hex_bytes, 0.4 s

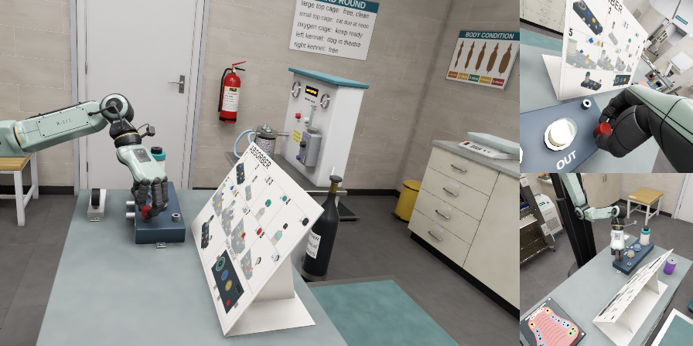R -227 442 861, -2 100 -3, 78 -1 -62, 21, tips 20 35 148, 31 74 149, 8 75 149, -13 52 68. Base. Camera 524, 5 33 94, 99 -15 0

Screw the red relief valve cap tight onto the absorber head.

86E8AC7EB825863808CE47EA70383C81287182080487682A800800800800800800
